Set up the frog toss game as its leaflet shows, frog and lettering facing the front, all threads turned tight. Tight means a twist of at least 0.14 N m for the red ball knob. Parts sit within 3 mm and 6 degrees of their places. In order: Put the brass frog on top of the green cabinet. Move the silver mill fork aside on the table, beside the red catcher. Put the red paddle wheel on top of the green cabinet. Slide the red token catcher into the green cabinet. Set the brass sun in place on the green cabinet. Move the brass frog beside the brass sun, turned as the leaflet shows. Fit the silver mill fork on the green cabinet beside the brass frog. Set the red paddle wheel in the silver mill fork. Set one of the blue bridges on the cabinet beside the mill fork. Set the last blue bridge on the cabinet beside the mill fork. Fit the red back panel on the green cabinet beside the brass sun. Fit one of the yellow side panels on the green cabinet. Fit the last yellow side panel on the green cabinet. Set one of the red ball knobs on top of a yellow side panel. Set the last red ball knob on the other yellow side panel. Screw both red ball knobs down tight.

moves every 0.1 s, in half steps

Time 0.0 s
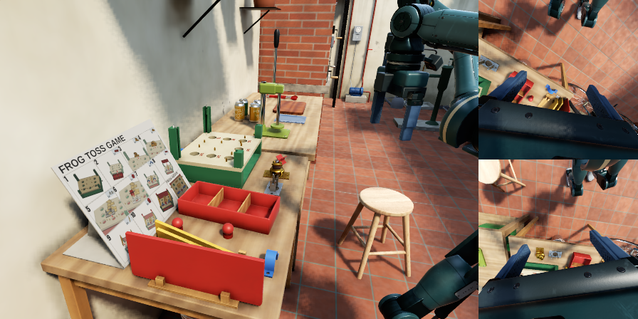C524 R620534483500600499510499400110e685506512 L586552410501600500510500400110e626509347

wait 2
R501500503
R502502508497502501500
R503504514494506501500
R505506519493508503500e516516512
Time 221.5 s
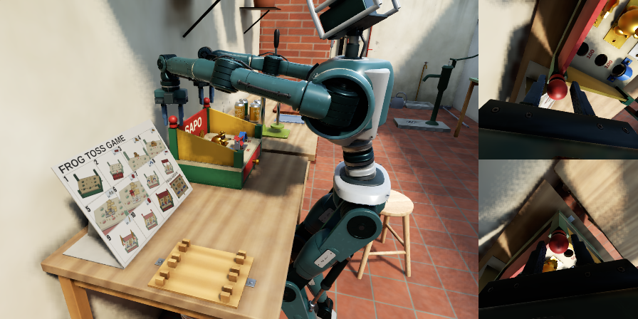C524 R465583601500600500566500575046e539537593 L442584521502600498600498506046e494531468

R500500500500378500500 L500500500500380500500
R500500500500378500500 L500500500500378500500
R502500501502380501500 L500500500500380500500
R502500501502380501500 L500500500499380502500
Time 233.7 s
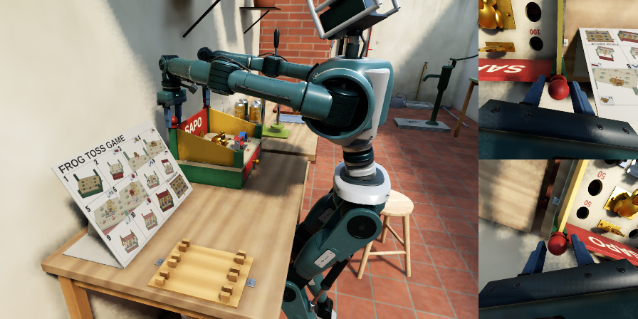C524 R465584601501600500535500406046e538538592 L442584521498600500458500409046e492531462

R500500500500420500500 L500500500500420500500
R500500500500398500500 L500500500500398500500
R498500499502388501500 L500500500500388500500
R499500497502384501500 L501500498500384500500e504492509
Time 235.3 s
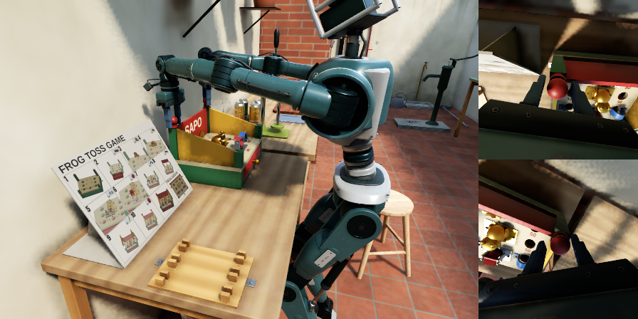C524 R465584601500600500455500589046e539538593 L443584521504600500532499595046e493531467

R501500503500384500500 L500500500500384500500e500486493
R501500503500382500500 L500500500499384502500
R500500500500382500500 L498498499499384502500
R500498500500384500500 L499500502500384500500
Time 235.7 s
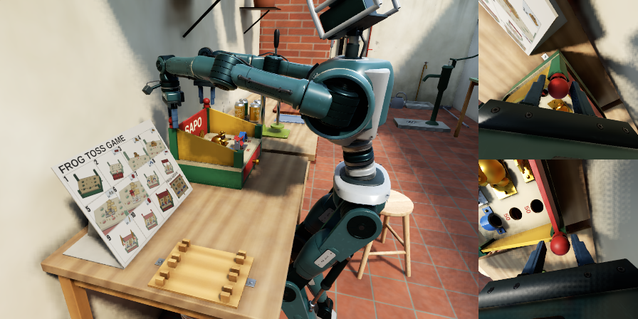C524 R465584601501600499403501526046e539538593 L442584521502600502451499587046e493528466

R499500502500384500500 L499500502500384500500
R499500502502386501500 L500500500500386500500
R500500500502408501500 L501500498500408500500
R500500500500434500460 L501500498500434500460
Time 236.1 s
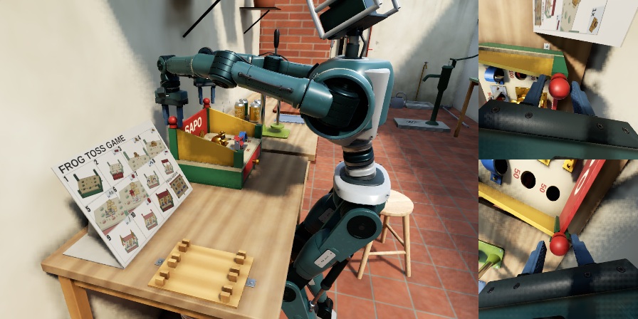C524 R465584602501600500410500455046e539537593 L442585521500600503406499533046e493526464

R498500499500464500460 L500500500500464500460
R498502499500486500460 L500500500500486500460
R500500500500498500463 L500500500500498500464
hold
hold
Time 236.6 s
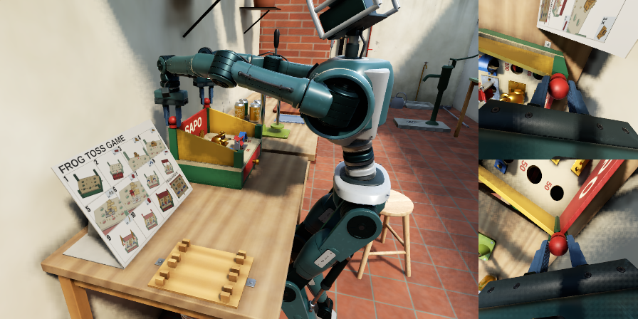C524 R465584602500600499416500446032e539537593 L442584521500600503402499522032e493526464

R502500501500504500500 L503500499500504500500
R502500501500522500500 L503500499500520500500
R502500501500546500500 L503500499500542500500
R502500501500574500500 L503500499500568500500
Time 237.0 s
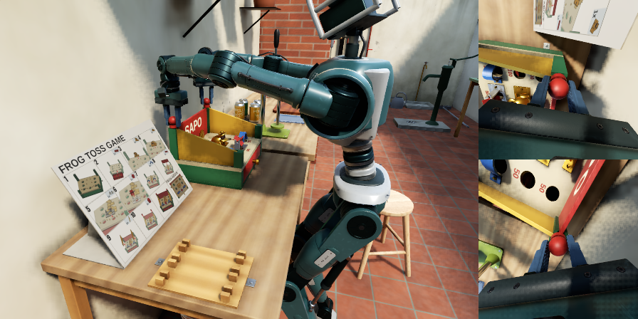C524 R465584601500600500406500466032e539537593 L442584521500600503409499540032e493526464

R503500499498596499500 L503500499500590500500
R503500499498608499500 L503500499500600500500
R504500500498612499500 L502500501500602500500
R506500499499612497500 L500500500500602500500
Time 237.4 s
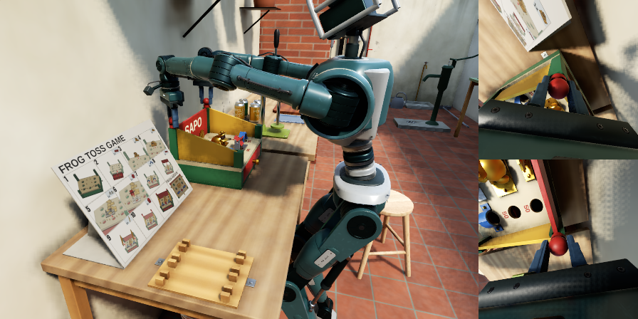C524 R464584601500600499408500540032e539537593 L442585521502600502457499590032e493528465

R506500499499612497500 L500500500500600500500
R507500497499610497500 L500500500500600500500
R507500497498610499500 L500500500500600500500
R505500496497610498500 L501500503500600500500
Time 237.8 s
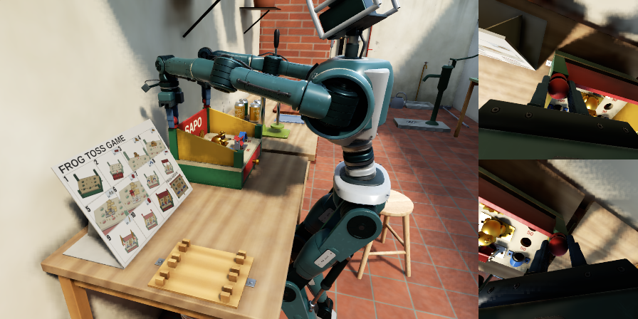C524 R464584602499600500464499593032e539538593 L442585521504600500527499596032e493530466

R506500494497612498500 L501500503500600500500
R506500494497612498500 L501500503502600501500
R506500494497610498500 L501500503502600501500
R504502493497610498500 L501500503502600501500
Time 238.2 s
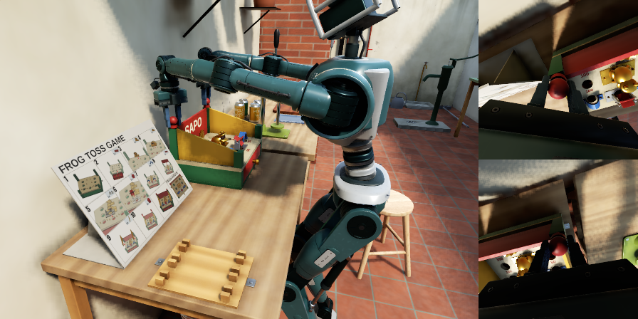C524 R464584602500600501542499591032e539538593 L442585521503600498584498554032e494531467

R504502493497608498500 L502500504500598500500
R502500492496588500500 L502500504500580500500
R502500492496564500500 L502500504500558500500
R502500492496534500500 L502500504502532501500
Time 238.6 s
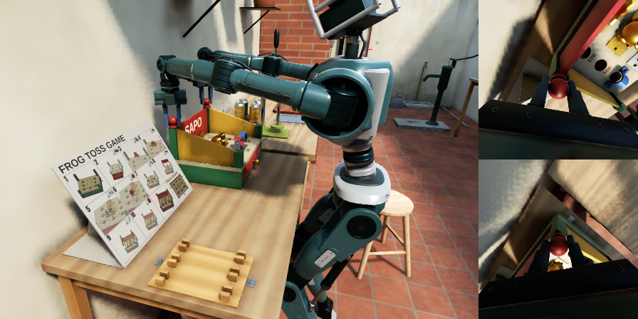C524 R464584602500600501584499554032e538538592 L442585520502600497600499506032e494531468

hold
hold
R502500492497518501500 L504500505500518500500
R502500492497538501500 L504500505500538500500e502494504
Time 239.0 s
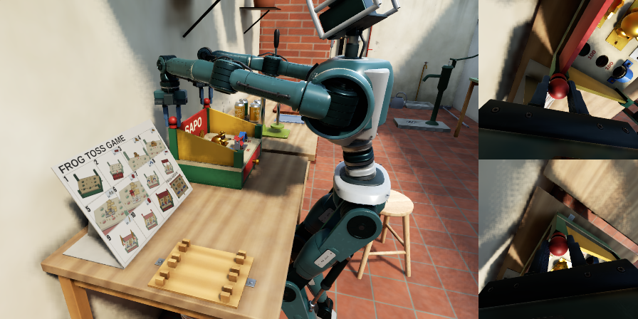C524 R465584602501600501589499545032e538538592 L442585520501600497600499496032e493531467

R501500491497564501500 L504500505500564500500
R501500491497582501500 L504500505501582498500
R500502493497590501500 L504500505501592498500
R500502493497594501500 L504500505501594498500
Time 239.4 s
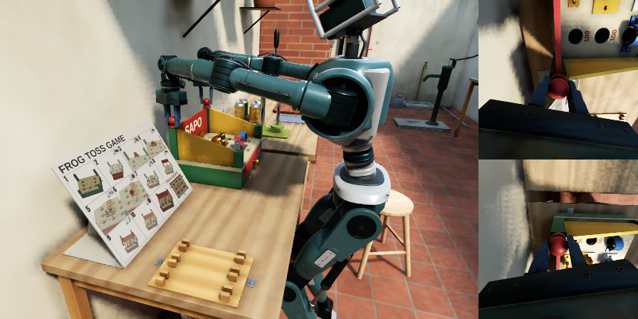C524 R465584602501600501599499489032e538538592 L442585520499600497581499441032e493531466

R500502493497596501500 L504500505501596498500
R499502494497592501500 L505500503501592498500
R498500499497578501500 L505500503501576498500
R502500501500556500500 L505500503501554498500
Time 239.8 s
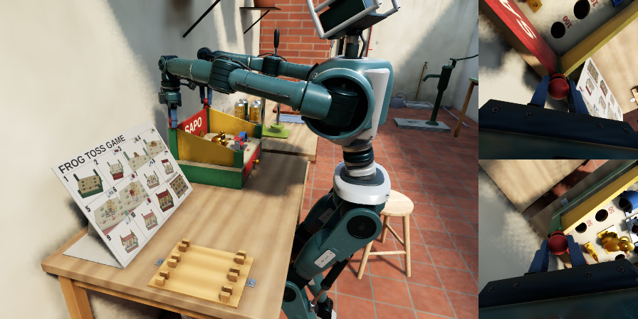C524 R464584601501600499577499436032e538538592 L442585521498600498535499406032e492531465

R502500501500530500500 L506500501500530500500
R502500501500514500500
hold
hold
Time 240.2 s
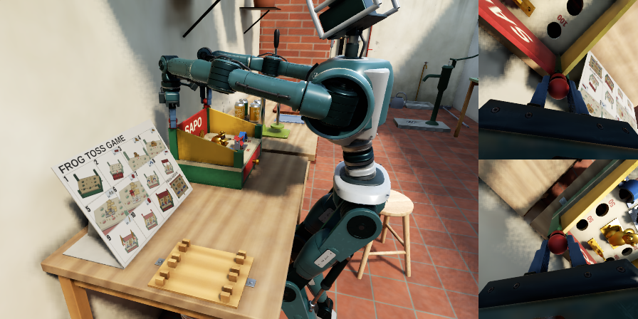C524 R464584601501600500572499431032e538538592 L442585521497600499526499404032e492531464

R502500501500512500500 L506500501501508498500
R502500501500522500500 L506500501501516498500
R503500499500526500500 L506500501501522498500
R503500499500524500500 L506500501501520498500
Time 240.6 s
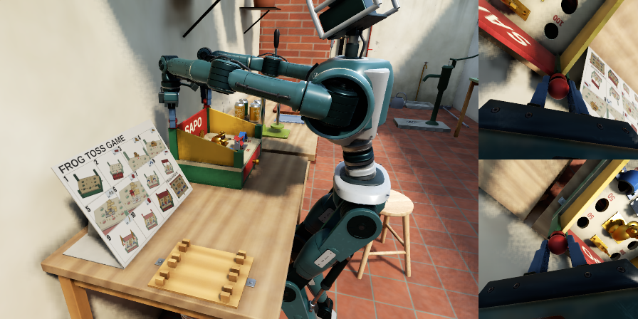C524 R464584602500600500563500422032e538538592 L442585521497600499515499401032e492531464

R503500499500516500500 L506500501501512498500
hold
hold
L506500501500510500500
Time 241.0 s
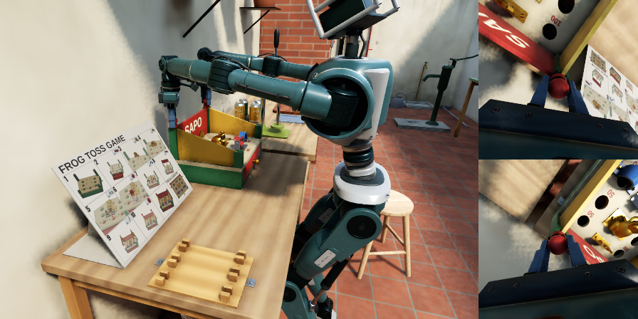C524 R464584602500600500559500420032e538538592 L442585521498600499511499401032e492531464

L506500501500518500500
L506500501501522498500
L506500501499520497500
L506500501499512497500
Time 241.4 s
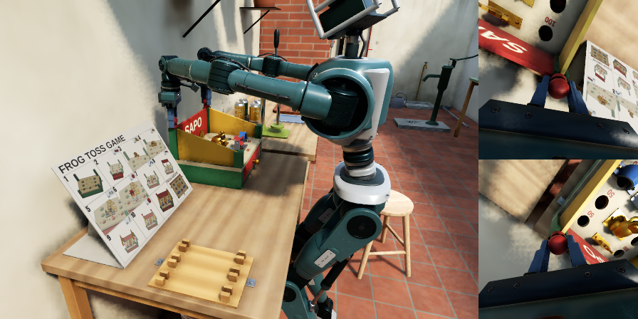C524 R464584602500600500559500419032e538538592 L442585521498600499496499400032e492531463

hold
hold
L506500501500510500500
L506500501500518500500
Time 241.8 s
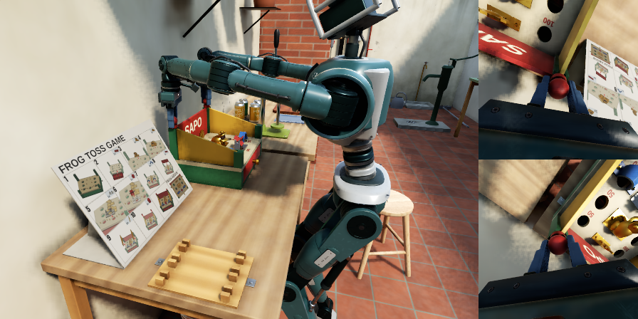C524 R464584602500600500559500419032e538538592 L442585521497600500491499400032e492531463

L506500501500522500500
L506500501500520500500
L506500501498514499500
hold
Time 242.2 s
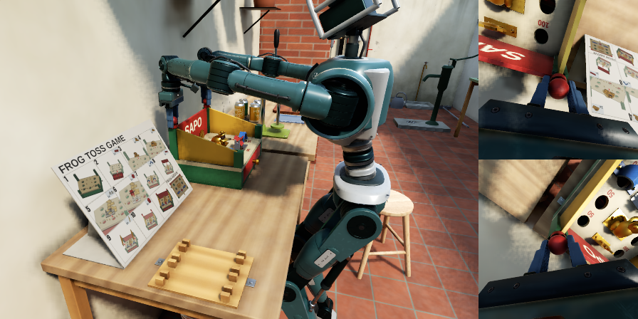C524 R464584602500600500559500419032e538538592 L442585521497600500479499402032e492531463

hold
L504500500500500500510
L504500500500500500514
hold
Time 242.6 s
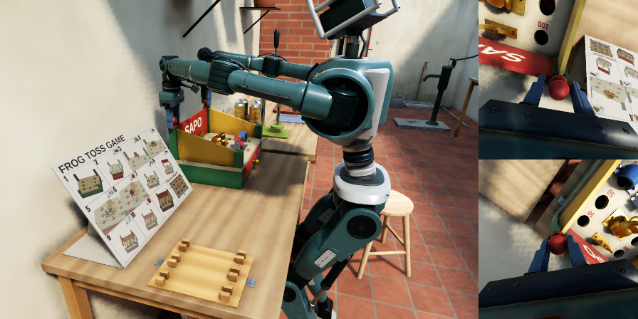C524 R464584602500600500559500419032e538538592 L442585521497600500478499402046e492531463

L500500500500496500500
L500500500500478500500
L501500498500456500500
L501498498500426500500
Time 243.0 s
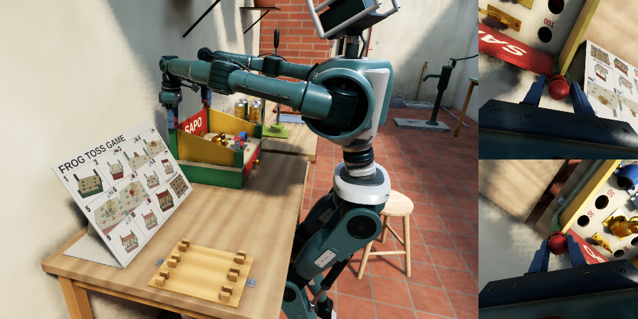C524 R464584602500600500559500419032e538538592 L442585521498600499494499400046e492531463

L503498499500404500500
L503500499500392500500
L503500499500390500500
L502500501500392500500e506496513
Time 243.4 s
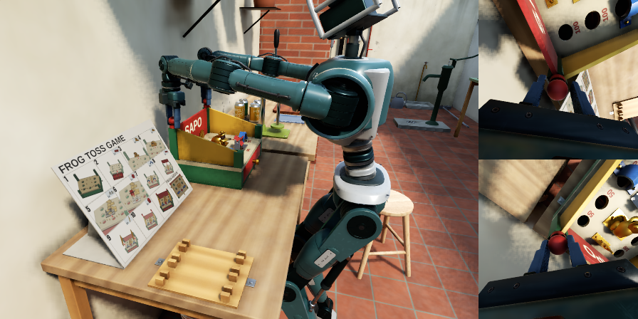C524 R464584602500600500559500419032e538538592 L442585521499600497570499428046e493531465

L502500501500392500500
L500498500500390500500
L503500499500392500500
L502500501500390500500
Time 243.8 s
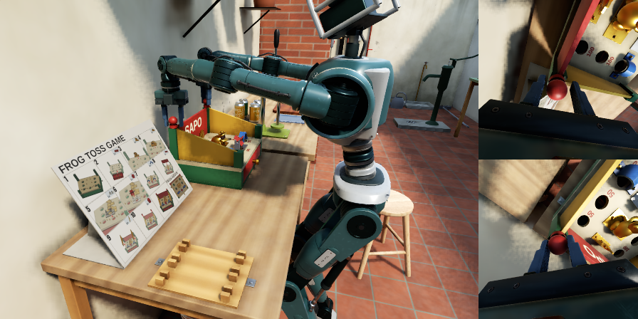C524 R464584602500600500559500419032e538538592 L443585521502600497600498498046e493531467

L502500501500390500500
L502500501500390500500
L502500501499390502500
L500500500499390502500
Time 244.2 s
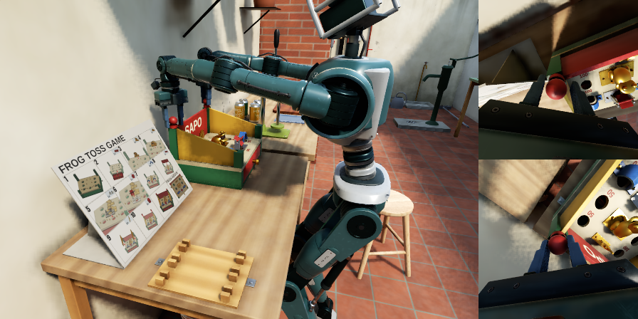C524 R464584602500600500559500419032e538538592 L443585521503600499571499570046e494531468

L500500500500394500500
L500500500500414500500
L500498500500438500460
L500498500500466500460
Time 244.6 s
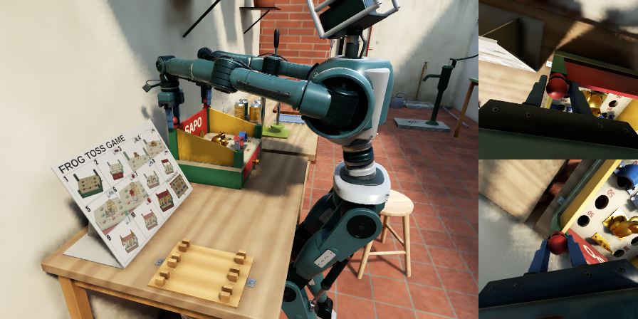C524 R464584602500600500559500419032e538538592 L443585521504600500523499597037e493531467

L500500500500488500460
hold
hold
hold
L502500504500522500500
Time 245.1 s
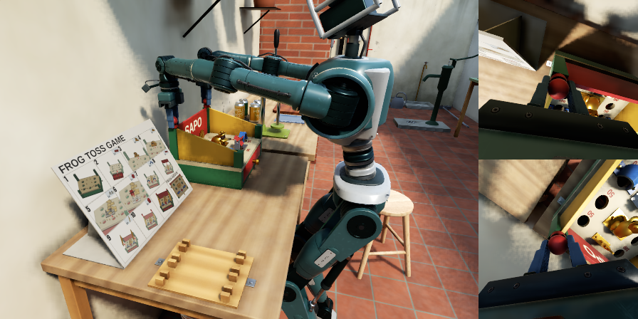C524 R464584602500600500559500419032e538538592 L442585521504600500521499598032e493531467

L502500504500544500500
L502500504500572500500
L502500504500592500500
L503500502500604500500e502496504
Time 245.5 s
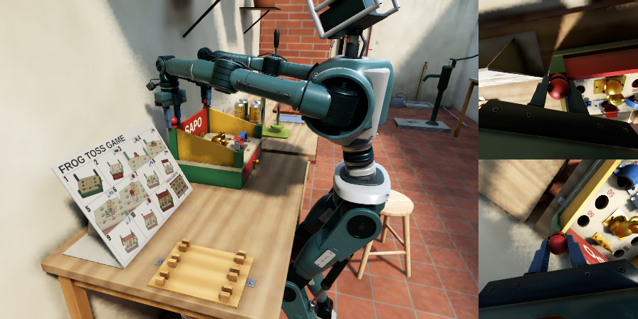C524 R464584602500600500559500419032e538538592 L442585521503600499568499573032e494531468

L503500502501604498500
L502500504501584498500
L502500504500562500500
L504500505500536500500
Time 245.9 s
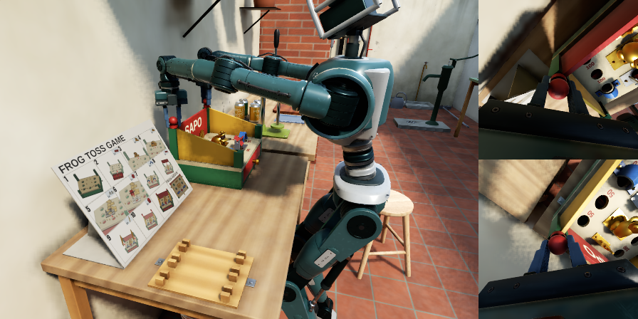C524 R464584602500600500559500419032e538538592 L442585520502600497596499529032e494531468

hold
hold
L505500503501512498500
L505500503501520498500
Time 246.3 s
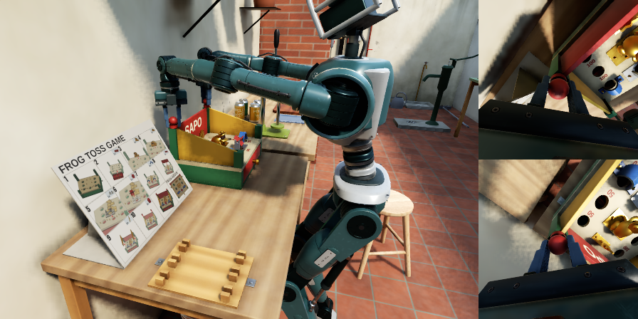C524 R464584602500600500559500419032e538538592 L442585520502600497597499522032e494531468

L505500503501524498500
L505500503501522498500
L505500503501516498500
hold
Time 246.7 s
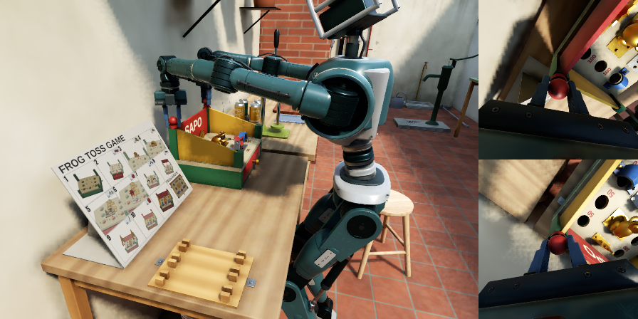C524 R464584602500600500559500419032e538538592 L442585520501600497599499511032e494531467

hold
L503500502500500500510
L504500500501500498514
hold
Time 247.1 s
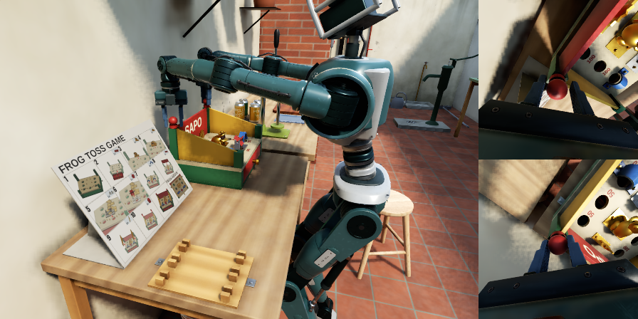C524 R464584602500600500559500419032e538538592 L443585521502600498599498511046e494531467

hold
L500500500500500500500
L500500500500496500500
L500500500500480500500
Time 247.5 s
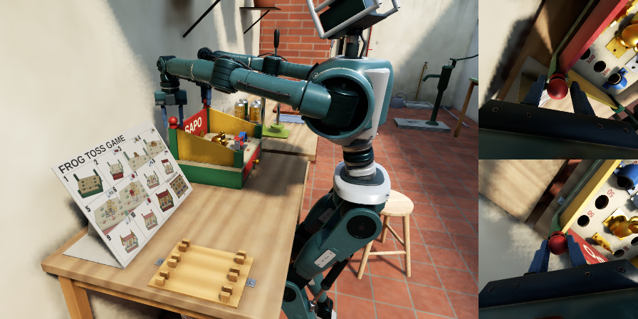C524 R464584602500600500559500419032e538538592 L442585521502600498599498514046e493531467

L501500498500456500500
L503500499499426502500
L502498501499404502500
L503498502500394500500
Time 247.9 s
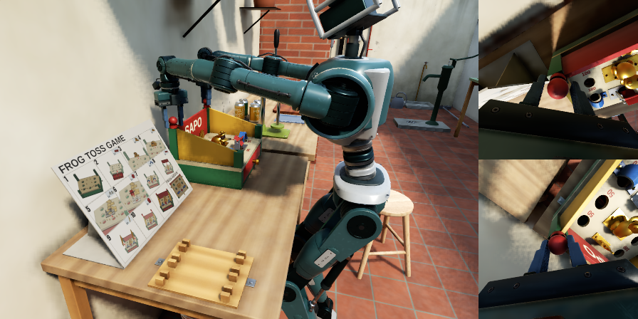C524 R464584602500600500559500419032e538538592 L443585521503600498577499564046e493531467

L503500502500392500500
L502500501500390500500
L501500503500390500500
L501498503500390500500
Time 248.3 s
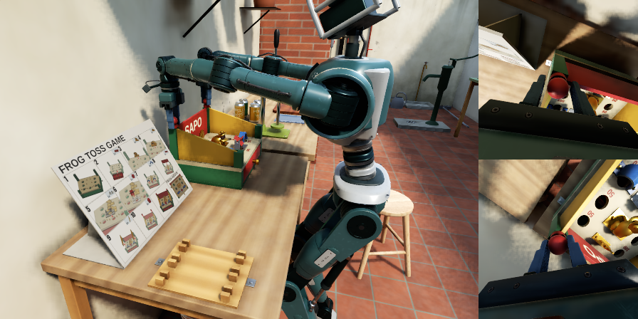C524 R464584602500600500559500419032e538538592 L443585521504600501509499600046e493530466

L501498503500392500500e502486497
L499498502500390500500
L499500502500390500500
L499500502500390500500
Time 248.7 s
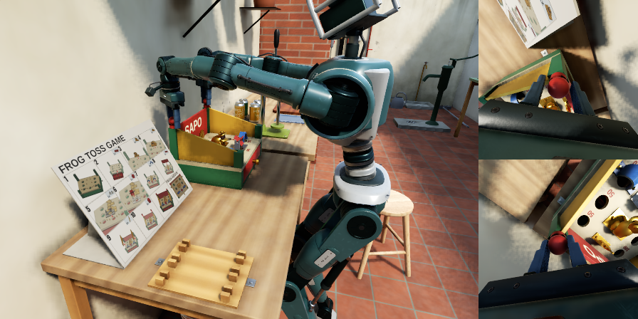C524 R464584602500600500559500419032e538538592 L443585522502600503443499582046e493528465

L498498499500392500500
L500500500500392500500
L500500500500394500500
L499500502500412500500
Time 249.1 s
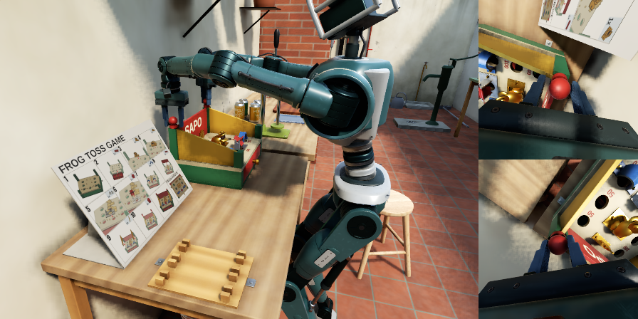C524 R464584602500600500559500419032e538538592 L442585522500600504401499510046e493526464

L497498501500438500460
L500500500500466500460
L501498498500488500460
hold
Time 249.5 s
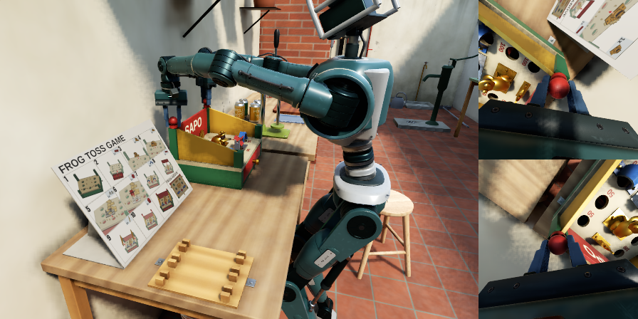C524 R464584602500600500559500419032e538538592 L442585522499600503401499488032e494525464

hold
hold
L504500500498522499500
L506500499498546499500
L506500499501576498500
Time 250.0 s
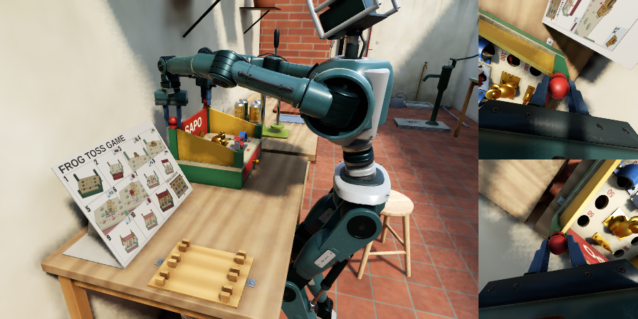C524 R464584602500600500559500419032e538538592 L442585522499600503400499509032e494526464

L506500499501596498500
L506500499500608500500
L504500498500608500500
L504500498500608500500
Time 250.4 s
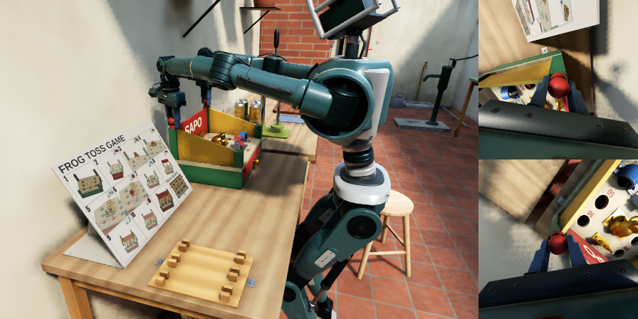C524 R464584602500600500559500419032e538538592 L443585522502600503428499569032e493528464

L504500498500606500500
L501500498500608500500
L501500498500608500500
L501500498500608500500
